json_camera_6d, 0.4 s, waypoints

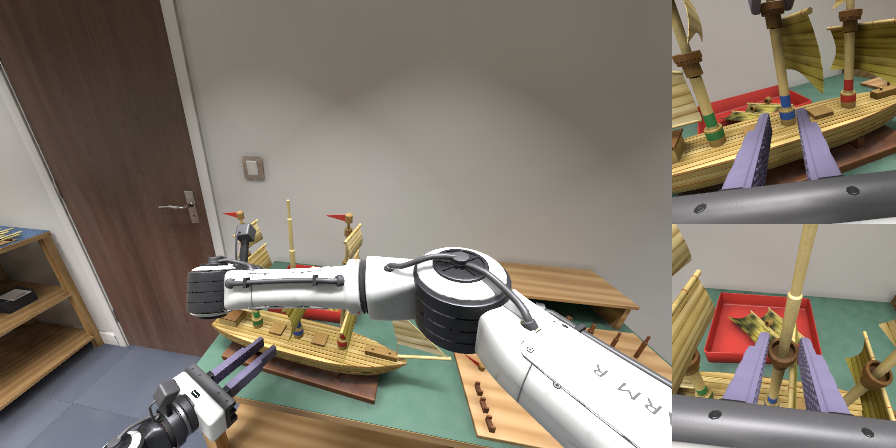R -99 122 589, 25 13 96, 96 12 -27, 34. L -159 278 566, 56 -25 79, 83 22 -51, 30. Base. Camera 623, 0 -92 -40
{"right": {"position": [-0.099, 0.122, 0.589], "rotation": [0.148, -0.984, 0.097, 0.956, 0.117, -0.270], "gripper": 0.034}, "left": {"position": [-0.159, 0.278, 0.566], "rotation": [0.047, -0.942, -0.333, 0.830, 0.222, -0.511], "gripper": 0.030}, "base": [0.000, 0.000, 0.000]}

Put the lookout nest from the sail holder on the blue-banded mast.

{"right": {"position": [-0.099, 0.123, 0.590], "rotation": [0.148, -0.984, 0.100, 0.956, 0.116, -0.270], "gripper": 0.047}, "left": {"position": [-0.159, 0.278, 0.566], "rotation": [0.047, -0.942, -0.333, 0.830, 0.222, -0.511], "gripper": 0.030}, "base": [0.000, 0.000, 0.000]}
